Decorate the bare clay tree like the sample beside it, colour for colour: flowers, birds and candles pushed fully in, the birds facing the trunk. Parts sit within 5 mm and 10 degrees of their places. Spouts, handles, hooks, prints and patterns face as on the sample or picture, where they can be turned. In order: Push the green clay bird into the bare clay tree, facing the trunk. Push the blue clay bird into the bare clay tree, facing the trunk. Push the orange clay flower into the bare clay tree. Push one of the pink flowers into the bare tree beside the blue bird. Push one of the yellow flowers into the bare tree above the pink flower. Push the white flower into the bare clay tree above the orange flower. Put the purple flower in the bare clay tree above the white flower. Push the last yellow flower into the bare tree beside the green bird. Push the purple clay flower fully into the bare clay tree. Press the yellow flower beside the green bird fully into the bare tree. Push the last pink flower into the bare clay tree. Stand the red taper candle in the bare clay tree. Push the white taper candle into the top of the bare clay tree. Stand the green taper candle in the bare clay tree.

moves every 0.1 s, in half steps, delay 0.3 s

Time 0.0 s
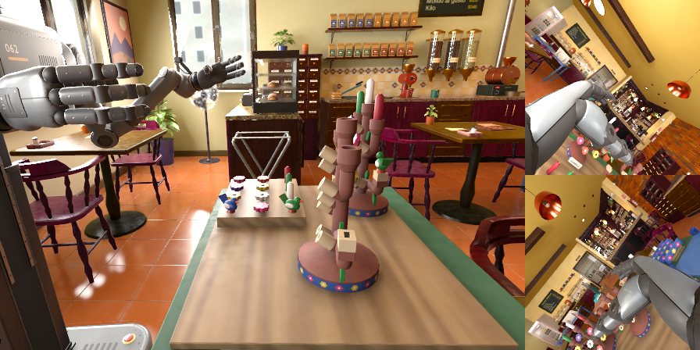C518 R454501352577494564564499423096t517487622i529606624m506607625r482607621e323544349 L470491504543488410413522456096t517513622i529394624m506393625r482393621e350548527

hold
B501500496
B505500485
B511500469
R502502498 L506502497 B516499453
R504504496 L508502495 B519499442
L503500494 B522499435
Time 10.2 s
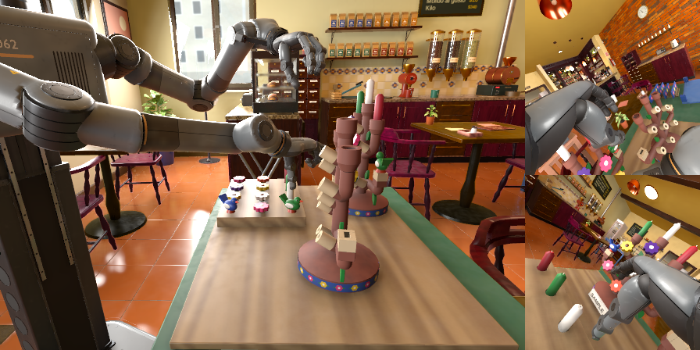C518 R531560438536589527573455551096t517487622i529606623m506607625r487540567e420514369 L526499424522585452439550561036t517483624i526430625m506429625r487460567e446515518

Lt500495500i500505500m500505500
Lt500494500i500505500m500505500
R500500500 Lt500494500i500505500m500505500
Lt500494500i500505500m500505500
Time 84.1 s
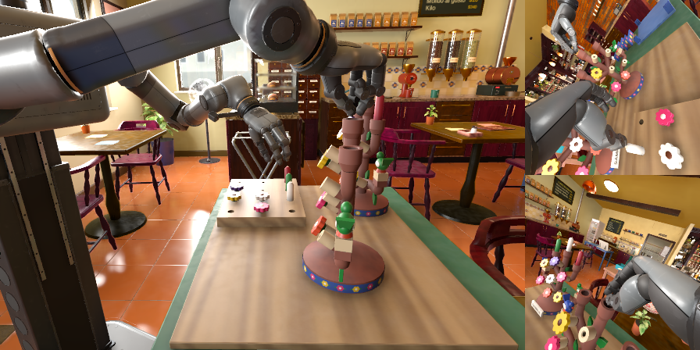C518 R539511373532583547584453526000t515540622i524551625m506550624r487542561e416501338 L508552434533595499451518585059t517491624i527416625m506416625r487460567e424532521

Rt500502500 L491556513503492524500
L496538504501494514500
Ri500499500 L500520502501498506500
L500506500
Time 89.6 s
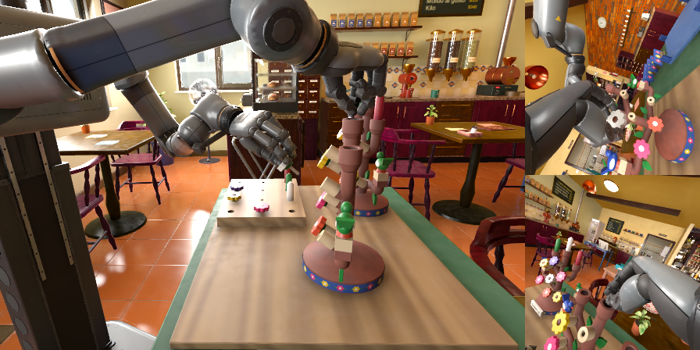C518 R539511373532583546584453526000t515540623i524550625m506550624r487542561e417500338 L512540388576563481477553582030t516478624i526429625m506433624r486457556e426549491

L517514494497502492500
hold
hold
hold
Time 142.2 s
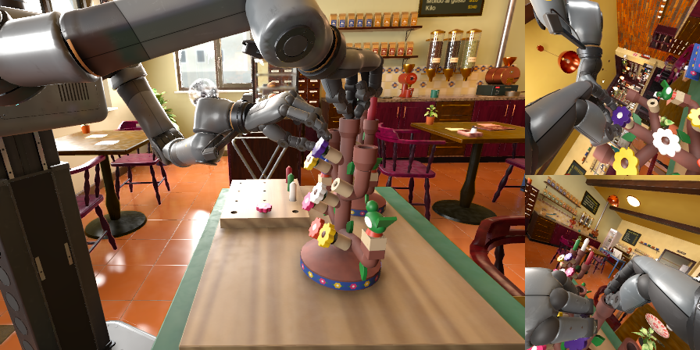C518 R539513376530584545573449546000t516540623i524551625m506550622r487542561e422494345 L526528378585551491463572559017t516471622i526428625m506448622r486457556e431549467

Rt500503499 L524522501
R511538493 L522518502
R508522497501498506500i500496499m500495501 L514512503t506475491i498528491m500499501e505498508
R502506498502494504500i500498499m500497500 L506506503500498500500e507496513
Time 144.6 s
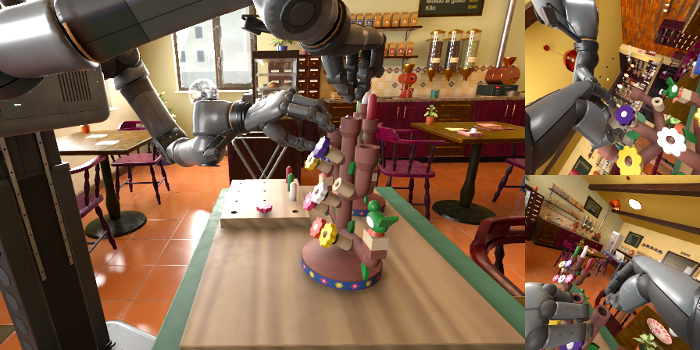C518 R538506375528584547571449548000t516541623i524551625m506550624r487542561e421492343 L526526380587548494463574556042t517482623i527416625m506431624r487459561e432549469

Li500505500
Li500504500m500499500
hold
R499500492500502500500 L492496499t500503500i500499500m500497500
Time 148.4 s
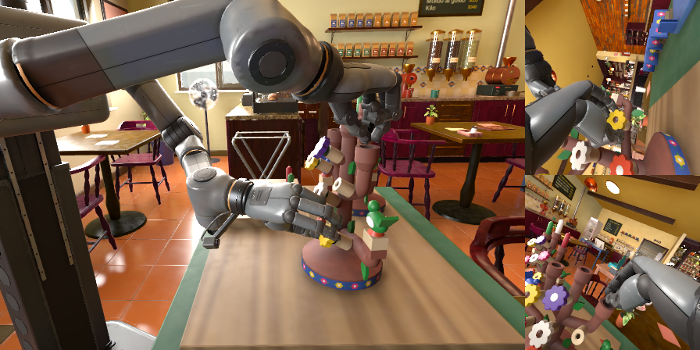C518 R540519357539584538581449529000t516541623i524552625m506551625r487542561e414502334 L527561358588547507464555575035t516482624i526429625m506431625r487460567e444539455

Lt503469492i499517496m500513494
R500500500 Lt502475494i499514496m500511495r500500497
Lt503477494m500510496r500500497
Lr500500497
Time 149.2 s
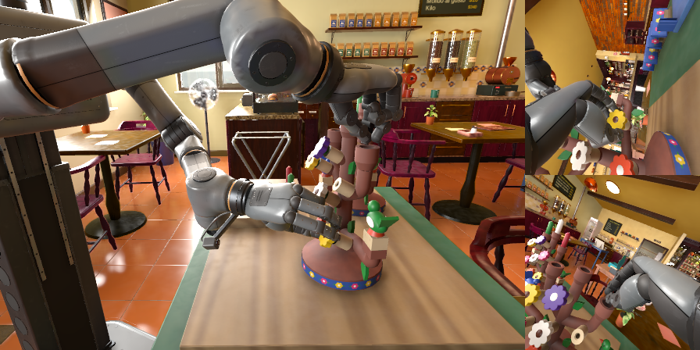C518 R540519356539584538581449529000t516541623i524552625m506551625r487542561e414502334 L527561358588547508463555575030t516479623i526431625m506434624r487460562e444539455

R502534500i500495499m500496500 L506504497500502502500r500499498
R504538500i500497500m500498500 L512508497507502505500t503476494i499516496r500499498
R504538500501498506500i500495499m500496500 L516510498515504506500t503474493m500511496
R506540499 L520514500519506508500t504471491i499518494m500512495r500499499
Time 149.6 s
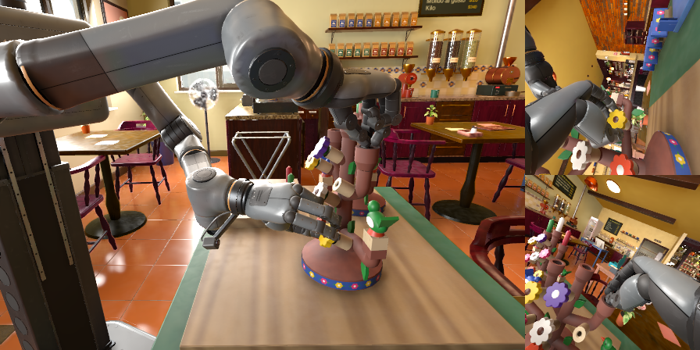C518 R540521357539584538581449529000t516541623i524552625m506551624r487542561e414502335 L527561358588547508464555575030t516479623i526430625m506434624r487460559e444539454

Rt501505498i500495498m500493498r500499501 L524514501519506510500t504468490i498519494m500514495r500499499
Rr500499502 L522514502517504510500
R506536499t502505498m500494498 L518514502517504510500m500513495r500499499
R504522500501500506500 L510508503511504507500
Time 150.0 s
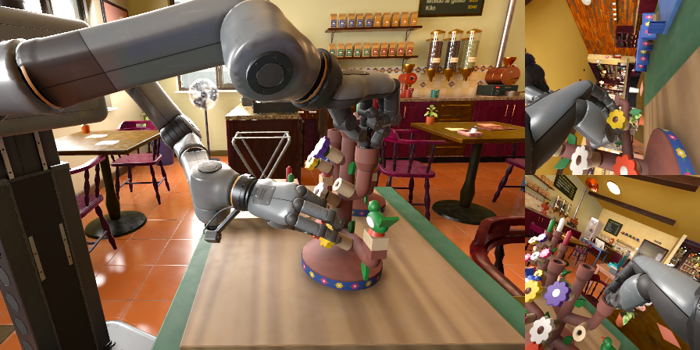C518 R540521357540584538580449530000t516541623i524551625m506552625r487542561e415502336 L528561357586550510464545582030t515479623i526431625m506435624r487458557e444539454

R504506500500500504500r500500501 L502502504
R504496500502500502500 L500500504500500500500
R500490498 L500500502498498498500
hold
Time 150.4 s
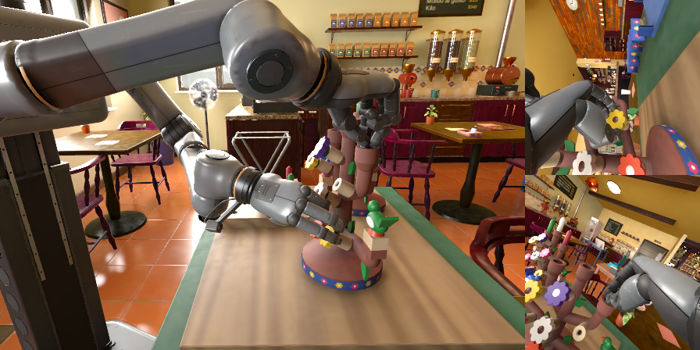C518 R540521357539584537581449530000t516541623i524551625m506552625r487541562e415502335 L528561357583554511465536587029t515479623i526431625m506435624r486457556e445538454

R498494500t502506498i500497498m500498498
R500498502500502500500t501503499i500499499m500500499r500500499 L500500502t506468489
hold
R500500500500500500500
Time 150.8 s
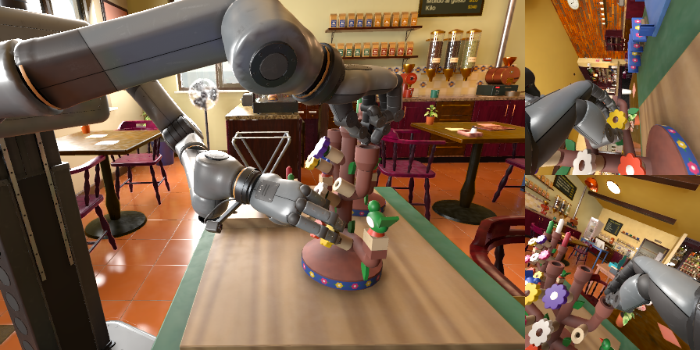C518 R540519356539584538581449529000t516540623i524550625m506549624r487541563e414502334 L528561357584553511465537586029t515479623i526431625m506435624r486457556e445539455

Rm500499500r500501499
hold
Lt503476494i499515496m500510497
Lt501491499i500505499m500503499
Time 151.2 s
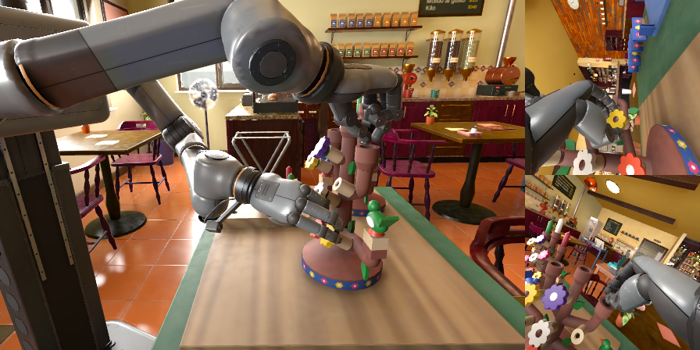C518 R540519357539584538581449529000t516541623i524552625m506550624r487541562e414502334 L528561358584553512465537586029t517479623i526431625m506435624r486457556e445539455

Lt500501500i500499500m500499500
Lt500501500i500499500
Lt500501500i500498500m500498500
Lt500502500i500498500m500498500
Lt501504500i501495500m500493500r500501502
Li501495500m500490500r500501505
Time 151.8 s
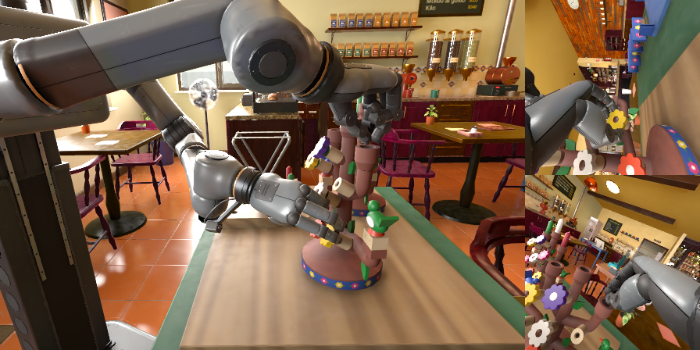C518 R540519356539584538581449529000t516541623i524552625m506551624r487542561e414502334 L528561358584553512465537586033t516481623i526429625m506433624r486457556e444539455

Lt501501500i500497500m500492500r500501505
L498498500m500496500r500501505
Rt501502499 L486490499t500504500i501494500m500494500r500501505
L474482503500500504500t500507500i501492499m500492500r500501505
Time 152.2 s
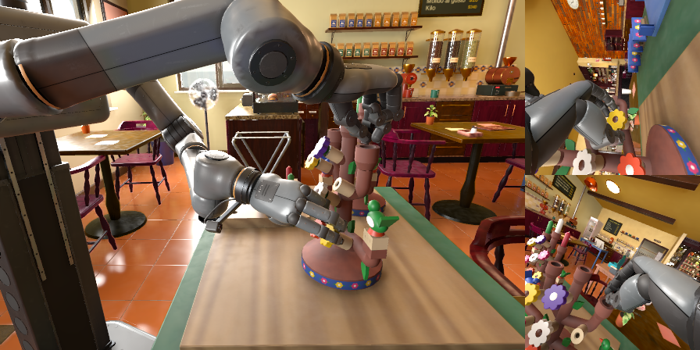C518 R540519356539584538581449529000t516541623i524552625m506551624r487542561e414502334 L528561358584553512465537586042t517484623i526425625m506427624r487458558e444539455

L462472518497498512500m500493500
Rt501502500 L456464541496496523500i500496500
L457464567495496529500e486520556
Rt501503500 L463470588493496533500
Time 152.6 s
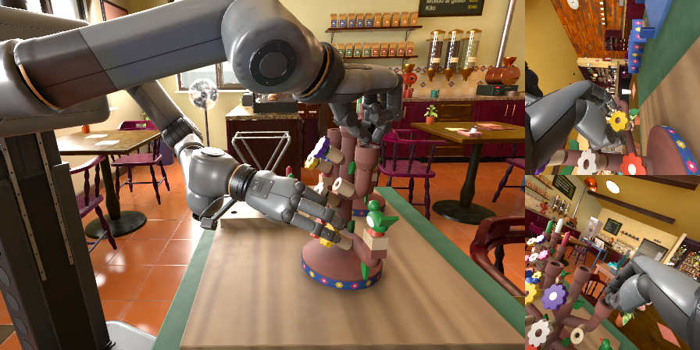C518 R540519356539584538581449529000t516541623i524552625m506551624r487542561e414502334 L526560357583554512464536586048t517486623i526421625m506421624r487459564e444540456

L470478600494494537500
L473486603494494537500
L477492603496494535500
L481498605496494537500
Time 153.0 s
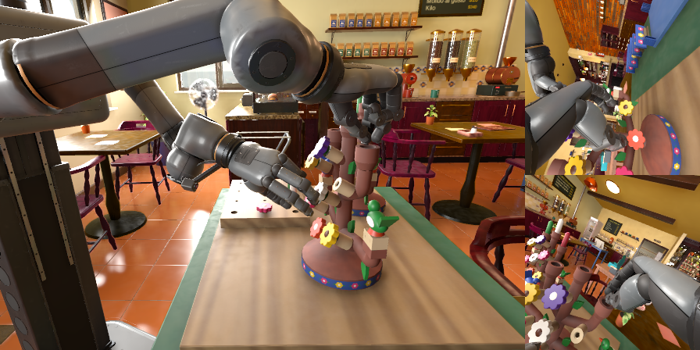C518 R540519356539584538581449529000t516540623i524551624m506550624r487542561e414502334 L515553371570571511455532584059t517491623i527415625m506415624r487459566e440544467

L483506604494494537500
L485516604494494537500
Rt501502499 L489528602496494537500
L490542594496496537500
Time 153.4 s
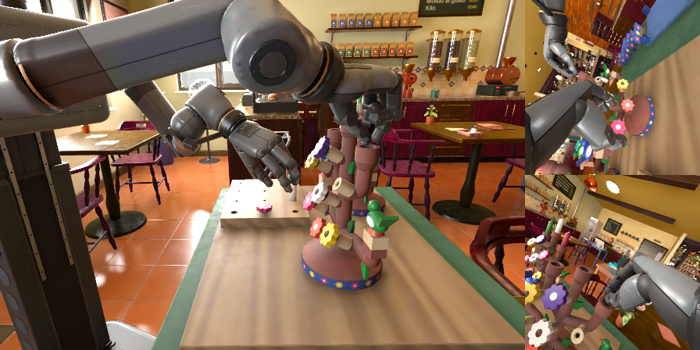C518 R540519356539584538581449529000t516541623i524552625m506550624r487542561e414502334 L509552390551586509446524581059t517491623i527415625m506415624r487459566e435547482

L494558577496496535500
L496568559495494531500
L500560534497496524500
L502542516498498516500
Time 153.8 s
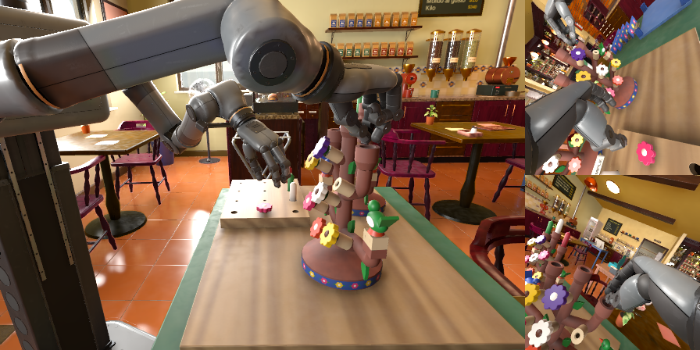C518 R540519357539584538581449529000t516541623i524552625m506550624r487542561e414502334 L504558415522597505438510578059t517491623i527415625m506415624r487459566e428547496

L501522506499498508500
L500510500
hold
hold
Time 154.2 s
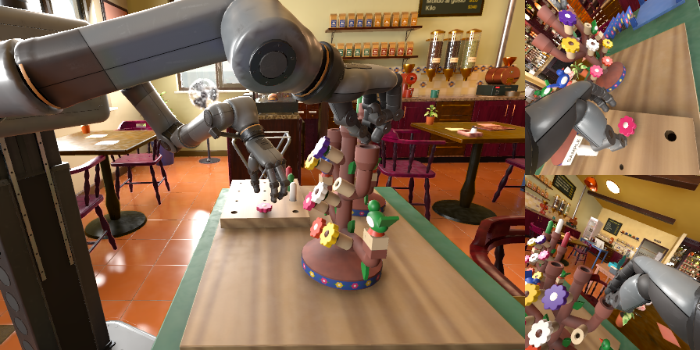C518 R540519357539584538581449529000t516541623i524552625m506550624r487542561e414502334 L503571423503600502435500576059t517491623i527415625m506415624r487459566e424547499

hold
L498510500t500494500i500504500m500505500
L498522498500502498500
L498526498t500494500i500504500m500505500
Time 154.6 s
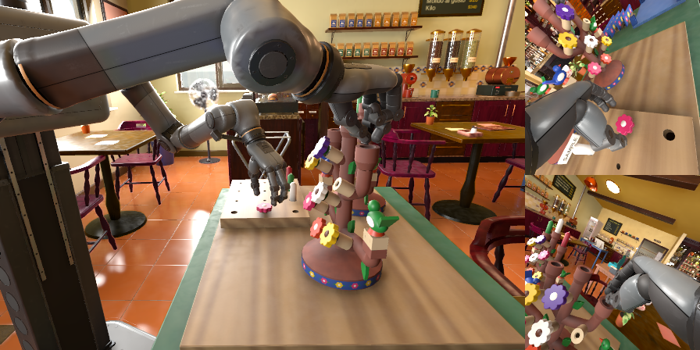C518 R540519356539584538581449529000t516541623i524552625m506550624r487542561e414502334 L503572423502600502434500575059t517491623i527415625m506415624r487459566e424547499

L498526500502502500500t500495500i500505500m500505500
L498524500i500505500m500505500
L500520500t500497500i500505500m500505500
L500512500t500497500i499506500m500505500
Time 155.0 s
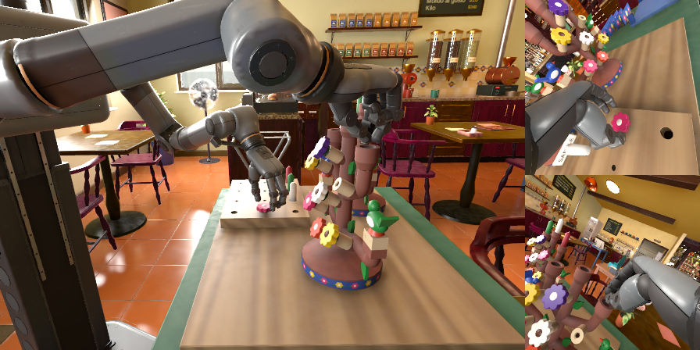C518 R540519356539584538581449529000t516541623i524552625m506550624r487542561e414502334 L503576423503600502435500576050t517486623i527419625m506420624r487459566e422548499

Lt500497500i499506500m500505500
Lt500496500i499506500m500505500
Lt500496500i499507499m500505500
Lt500501500i500502499m500505500
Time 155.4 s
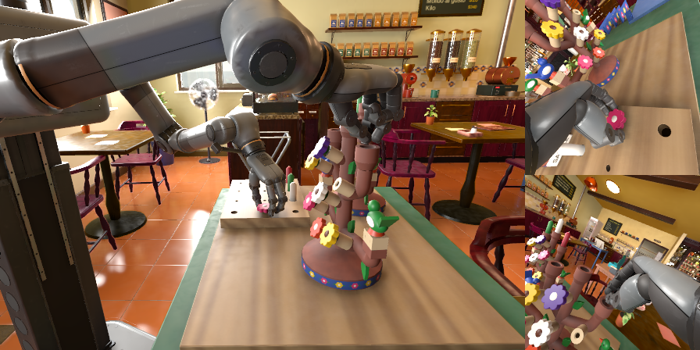C518 R540519356539584538581449529000t516541623i524552625m506550624r487542561e414502334 L503580423503600503435500576041t517482623i526424625m506426624r487459566e421548499

L500502500500500500500m500505500
Lt500499500i500501500m500499500
Lt501485497i499507499m500504498r500500499
Lt502473493i499513497m500509496r500500497
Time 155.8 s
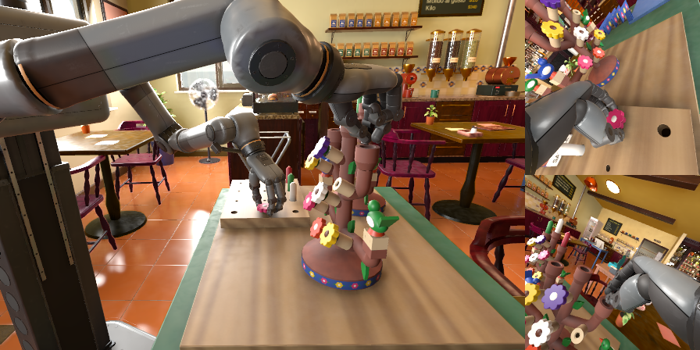C518 R540519356539584538581449529000t516541623i524552625m506550624r487542561e414502334 L503580423503600503435500576034t517481624i526428625m506432625r487459566e421548499

Lt503465489i499518495m500515494
Lr500500497
Li498519495m500516494r500500497
L500500500t505468489
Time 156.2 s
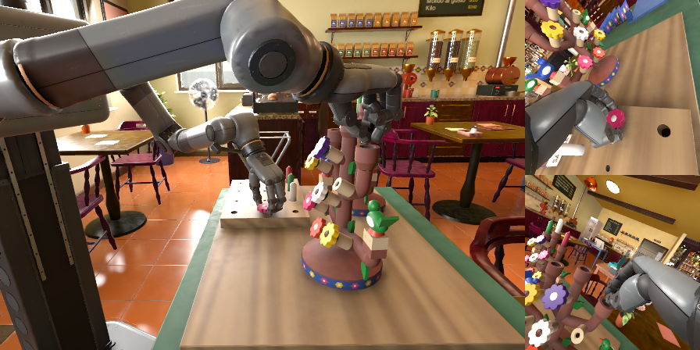C518 R540519356539584538581449529000t516541623i524552625m506550624r487542561e414502334 L503580423503600503435500576031t516478623i526429625m506432624r487459565e421548499

L500490500t505474493i499515497m500512496r500500497
L500478500t505477494i499513497m500511496r500500497
L500466500
L498458500500500498500r500499497
